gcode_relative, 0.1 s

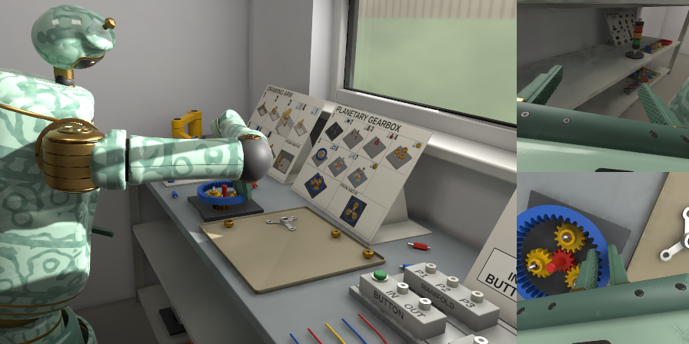R 581 16 814, 29 16 -95, 49 -87 0, 16. L 232 310 607, 69 -72 -7, -71 -66 -25, 110. Base. Camera 24 -1100 1276, 45 84 -30, 88 -47 1

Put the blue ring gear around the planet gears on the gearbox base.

T1 G91 G1 X0.3 Y-0.1 Z-4.2 A0.0 B0.0 C0.0 S0.0
